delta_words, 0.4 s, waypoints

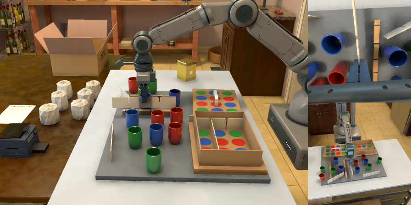R -41 523 1121, 0 100 0, -1 0 100, 2. Base. Camera 632, 0 43 90, 100 0 0

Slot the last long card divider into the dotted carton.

R right 44 up 46 near 29 ccw 10 open 1 B500500500
